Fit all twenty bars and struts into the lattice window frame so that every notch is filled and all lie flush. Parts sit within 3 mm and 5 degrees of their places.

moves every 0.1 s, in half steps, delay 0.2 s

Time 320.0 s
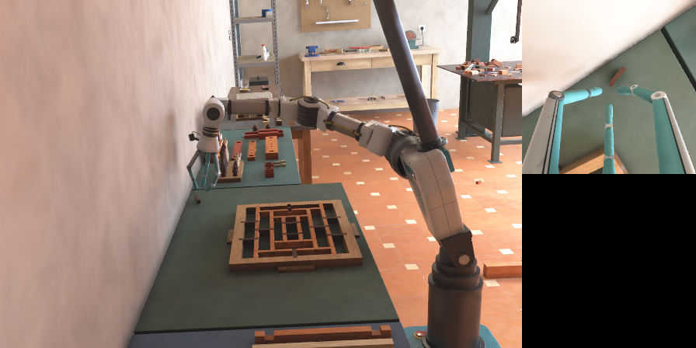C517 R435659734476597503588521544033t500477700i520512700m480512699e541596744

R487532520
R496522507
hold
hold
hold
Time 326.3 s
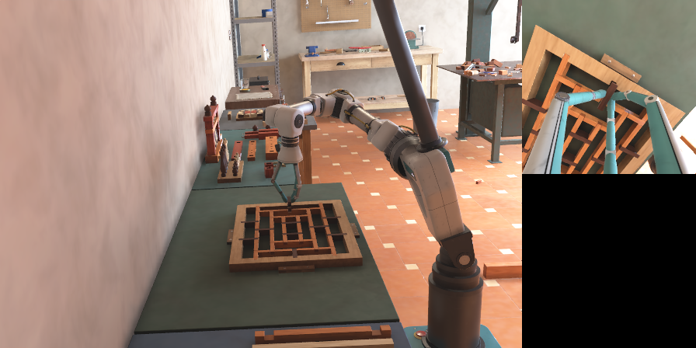C517 R516665699495600506600505500006t500488698i504507697m496507697e571594766

hold
hold
R504506497511502501500
R506514496518502500500
R507516495518502500500
R505512494
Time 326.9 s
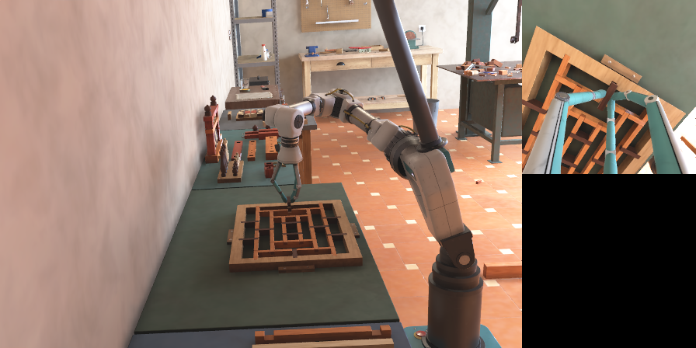C517 R516666699495599511600505499006t500488698i504507697m496507697e569593765

R505508496
R503504495
R501506494
R502508496
R503510499
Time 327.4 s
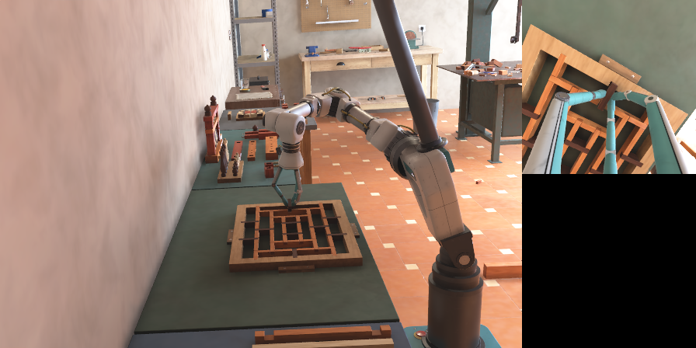C517 R516668698495599515600505499006t500488698i504507697m496507697e566592763

R501510503497500501500
hold
R498508504
R496504503
R495504502
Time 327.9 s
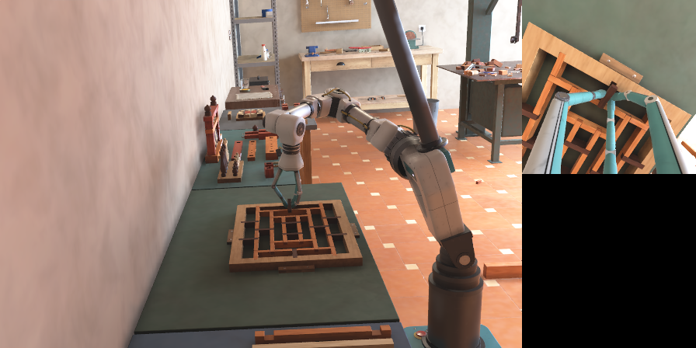C517 R516669698495599514600505499006t500488698i503507696m496507697e566593763

R495506502498496499500e504504505
R497508501496494500500e511508510
R500508500496496500500e512506511
R502506501496504500500
R504508500497508501500
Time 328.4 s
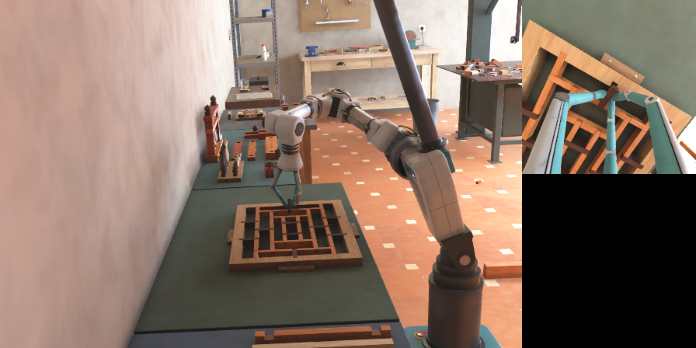C517 R516670698495599512600505501006t500489698i503508696m496508697e567593764

R504508500497510501500
R504508502496506500500
R503510504493502501500
R502512505494496499500
R500514504494494499500
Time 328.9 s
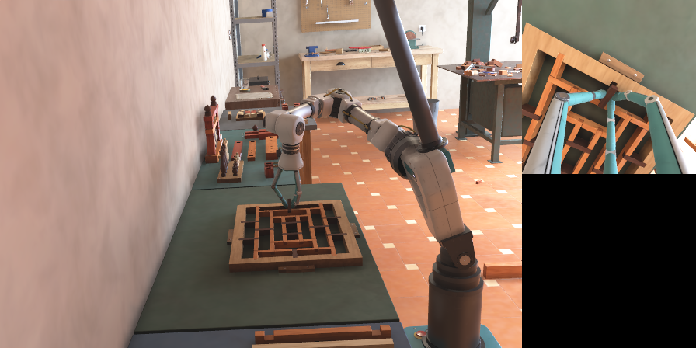C517 R516670698495599510600505496006t500488698i504508696m496507696e569594765

hold
hold
hold
hold
R501500503
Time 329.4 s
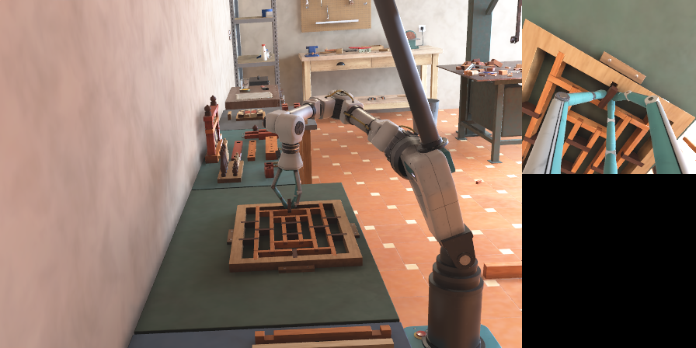C517 R516670698495600507600505499006t500489698i503508696m496508696e570595766

R501492503
R501482503
R502472501
R503464499
R502466496
R502476496
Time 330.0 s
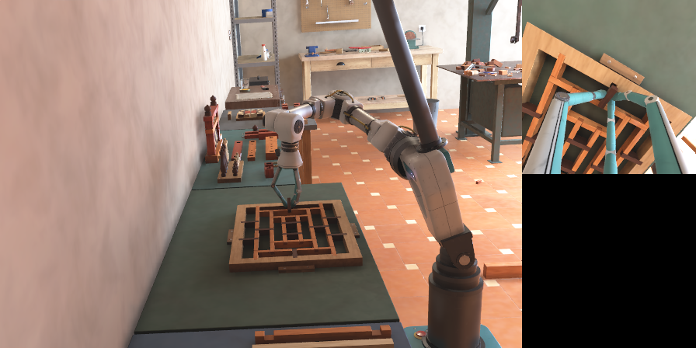C517 R516668699496600507600505499006t500488698i503508696m496508697e571594767

hold
hold
hold
hold
R501480503
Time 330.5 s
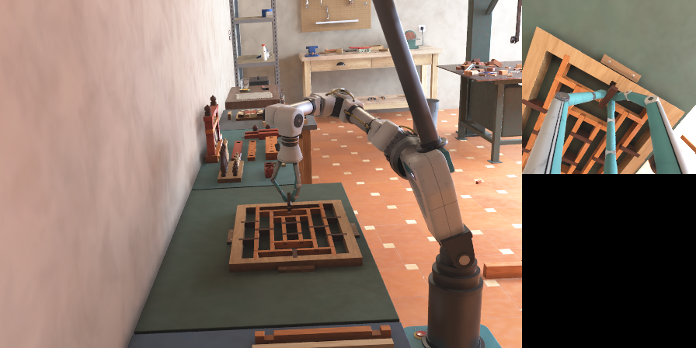C517 R516664699495600507600505499006t500488698i503508696m496508697e571594766

R503466513
R503462538
R504470567501500498500e548520529
R503482591e557534534
R501490604e562542536
R502496611502500496500e561544534
